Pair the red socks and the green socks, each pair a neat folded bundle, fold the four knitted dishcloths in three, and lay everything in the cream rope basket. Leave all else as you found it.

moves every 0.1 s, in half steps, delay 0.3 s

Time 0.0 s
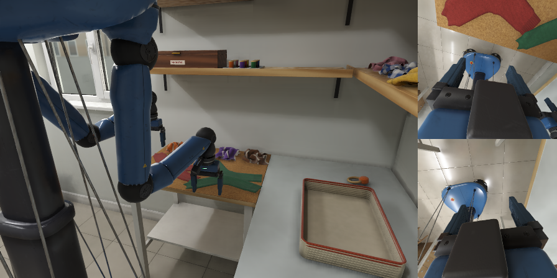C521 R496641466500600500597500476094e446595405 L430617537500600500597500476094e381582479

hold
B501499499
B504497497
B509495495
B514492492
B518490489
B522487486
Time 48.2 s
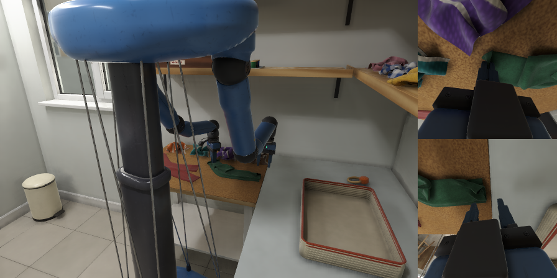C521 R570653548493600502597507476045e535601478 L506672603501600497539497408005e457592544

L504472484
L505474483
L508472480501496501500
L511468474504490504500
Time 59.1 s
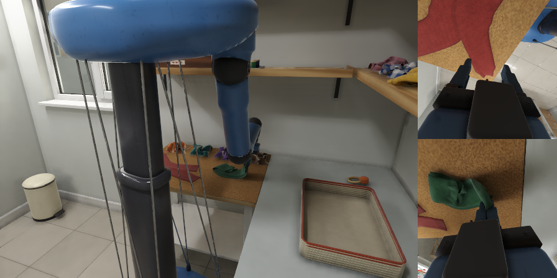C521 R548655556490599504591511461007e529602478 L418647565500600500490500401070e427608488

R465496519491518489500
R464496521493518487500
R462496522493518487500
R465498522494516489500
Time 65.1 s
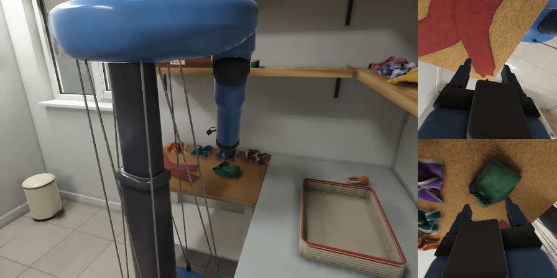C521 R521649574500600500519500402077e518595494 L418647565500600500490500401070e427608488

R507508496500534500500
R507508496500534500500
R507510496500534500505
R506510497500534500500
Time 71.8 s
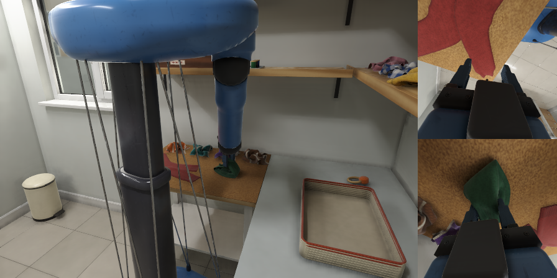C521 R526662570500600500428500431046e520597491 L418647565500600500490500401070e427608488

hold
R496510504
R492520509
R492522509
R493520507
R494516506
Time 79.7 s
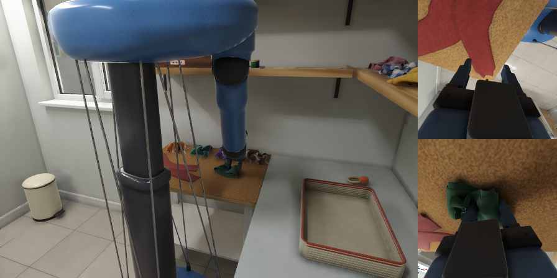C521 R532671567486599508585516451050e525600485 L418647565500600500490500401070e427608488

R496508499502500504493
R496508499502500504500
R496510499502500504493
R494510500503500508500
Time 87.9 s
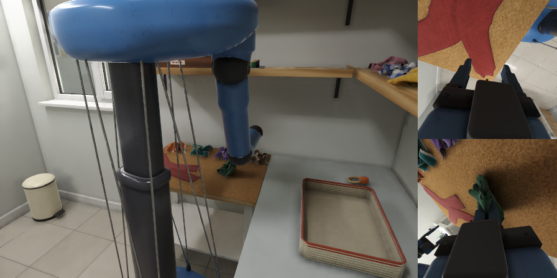C521 R532656567455585528572553455011e529603476 L418647565500600500490500401070e427608488

R525470482499510501500
R526472481500510500500
R526474481500512500500
R529476478500512500500
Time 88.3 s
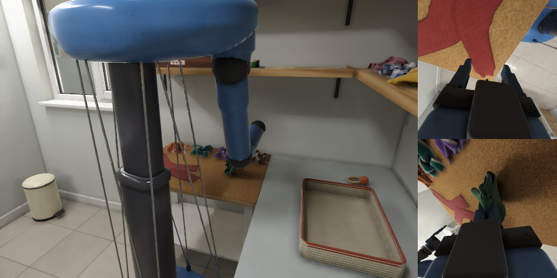C521 R536648564458585532568553449011e528604472 L418647565500600500490500401070e427608488

R532478472500516500500
R537478469500522500500
R544480465499524501500
R551480458499524501500
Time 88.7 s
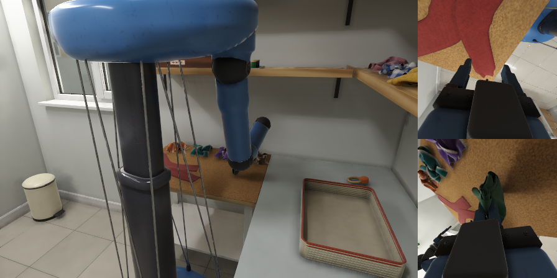C521 R542642559461585536563553444011e529605469 L418647565500600500490500401070e427608488

R557480452500524500500
R559482446500524500500
R565484443500524500500
R568484440500524500500
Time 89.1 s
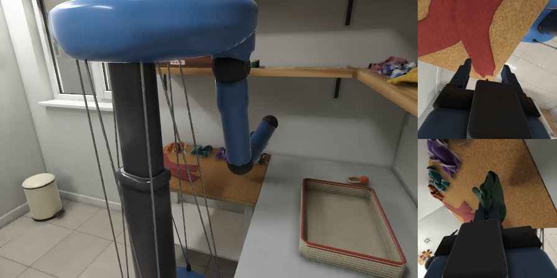C521 R552637551467585542552553433011e528607462 L418647565500600500490500401070e427608488

R569486439500524500500
R571490440500524500500
R569494442497526500500
R568496443497526500500
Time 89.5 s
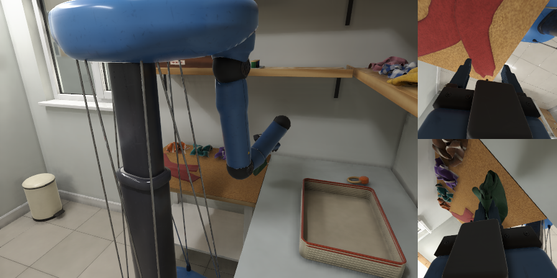C521 R566634539475584548539554425011e527608456 L418647565500600500490500401070e427608488

R571498443499524499500
R571500443500522500500
R572500442500520500500
R573500440499520499500
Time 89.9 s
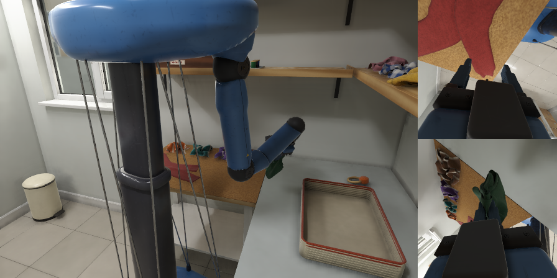C521 R581632526484585551524553419011e528608453 L418647565500600500490500401070e427608488

R575500439499522499500
R576502437500522500500
R575500439500522500500
R573500440497522500500
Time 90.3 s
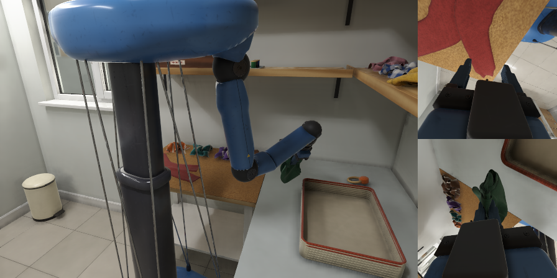C521 R597632512493584553511554416011e531607452 L418647565500600500490500401070e427608488

R572500444497522500500
R569500447500522500500
R568500452500522500500
R564498456499522499500
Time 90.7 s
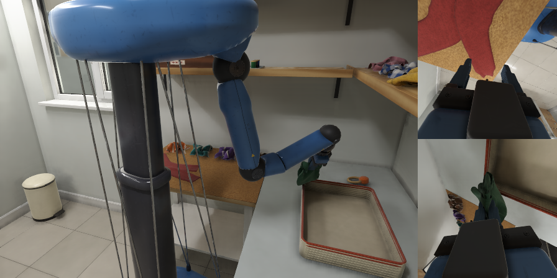C521 R612632500500584554499554416011e539606451 L418647565500600500490500401070e427608488

R558500462499516499500
R554506466500510500500
R553510468500508500500
R550514470500508500500
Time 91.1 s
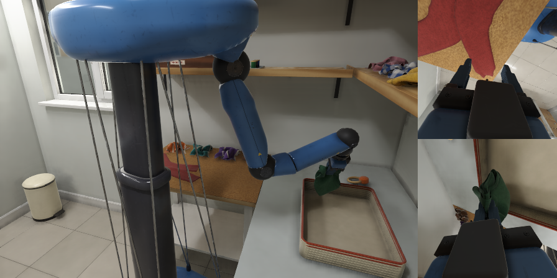C521 R629632488510585552484553417011e547604449 L418647565500600500490500401070e427608488

R547516473500508500500
R546520475499508499500
R543522478499508499500
R539520482500506500500
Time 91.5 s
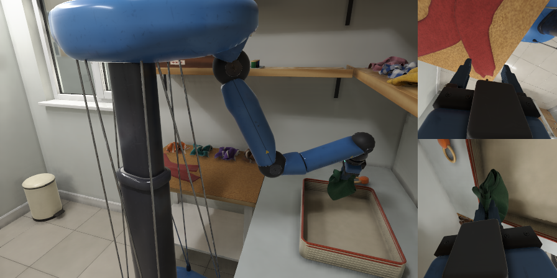C521 R641634481513585552478553418011e555601448 L418647565500600500490500401070e427608488

R524512489500504500500
hold
hold
hold
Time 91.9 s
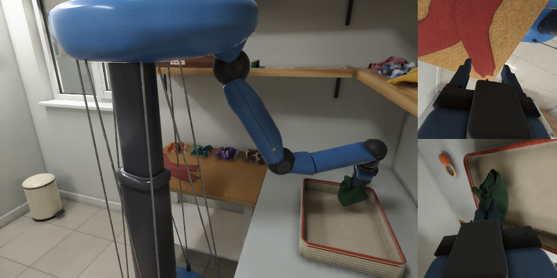C521 R650639476515585551475553419011e562597446 L418647565500600500490500401070e427608488

hold
hold
R500500500500502500500
hold
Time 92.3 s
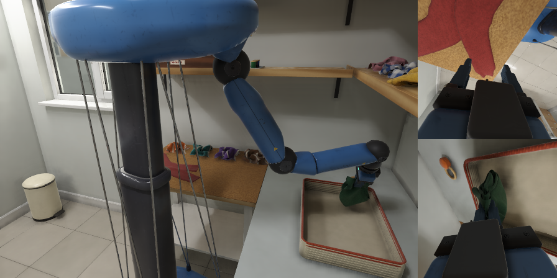C521 R651640475516585551474553419011e562597446 L418647565500600500490500401070e427608488

hold
hold
hold
hold
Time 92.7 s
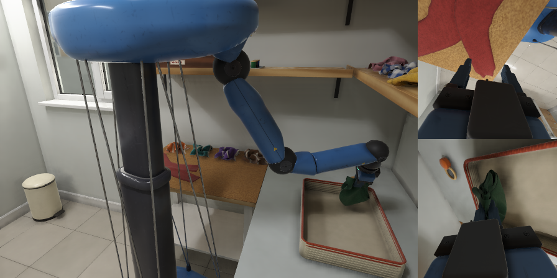C521 R651640475516585550474553419011e562597446 L418647565500600500490500401070e427608488

hold
hold
hold
hold
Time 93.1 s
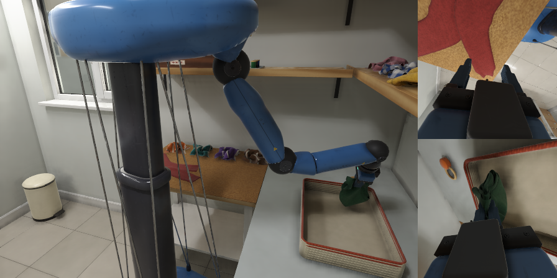C521 R651640475516585550474553419011e562597446 L418647565500600500490500401070e427608488

hold
hold
hold
hold
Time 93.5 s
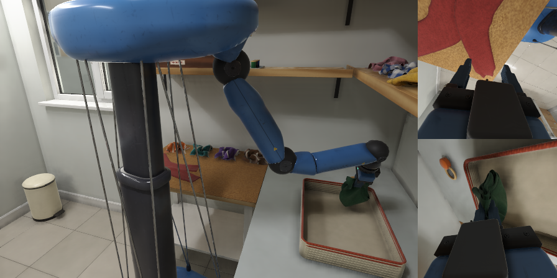C521 R651640475516585550474553419011e562597446 L418647565500600500490500401070e427608488

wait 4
R506516503
R510534507499502501500
R510540507497504500500
R510538504497504500500
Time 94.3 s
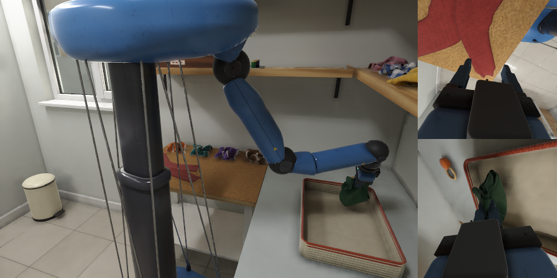C521 R651640475516585550474553419011e562597446 L418647565500600500490500401070e427608488

R509536503
R506534503497502500500
R503532503497504500500
R503530500497504500500
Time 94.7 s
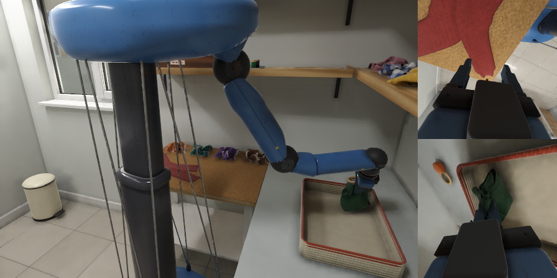C521 R654649477517586549472552419011e564596447 L418647565500600500490500401070e427608488

R501528499496502502500
R500526497494500503500
R498526496493500504500
R497526494492502503500
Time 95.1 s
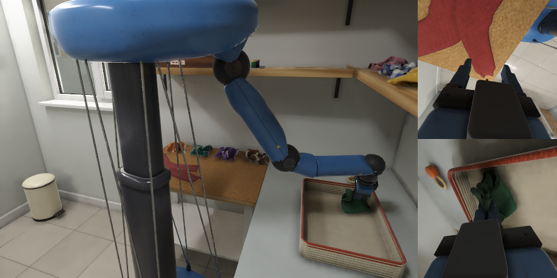C521 R655656477517587547470550419011e565595447 L418647565500600500490500401070e427608488

R497524492493502502500
R496524490493500502500
R497522489493500502500
R495522487493500504500
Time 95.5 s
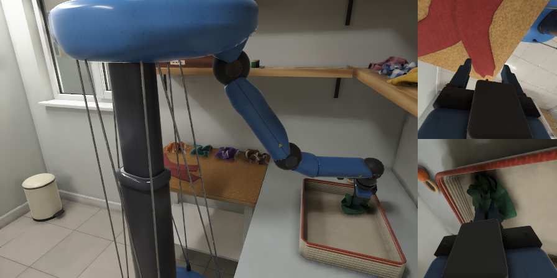C521 R654661476516589543469546416011e567594448 L418647565500600500490500401070e427608488

R495520485493500504500
R494520483492500503500
hold
hold
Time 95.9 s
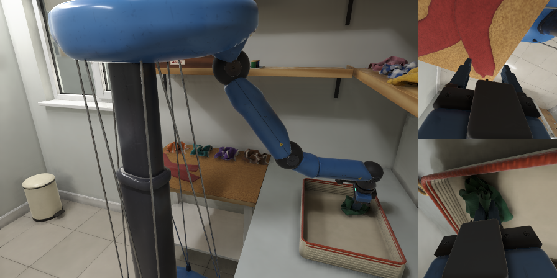C521 R654667473514591538469541414011e568593448 L418647565500600500490500401070e427608488

hold
L501498499
hold
hold
hold
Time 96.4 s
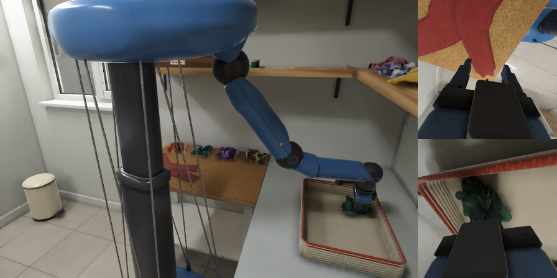C521 R653667472514592536469539413011e568593448 L418647565500600500490500401070e427608488

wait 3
R496510493494500503510
R494508489490500504518
R494508489489502506500
R493506487489502506533
R494502489490500504500
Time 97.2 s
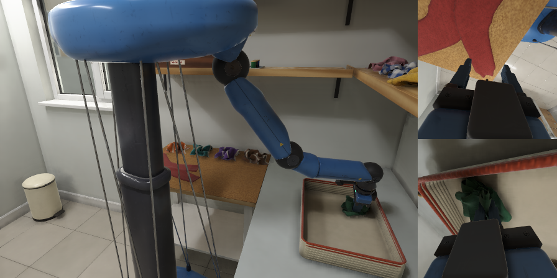C521 R653667472513593535469538413011e568593448 L418647565500600500490500401070e427608488

R494500489490500504508
R494500486490500504500
R494500483490500504500
R492500479489500503500
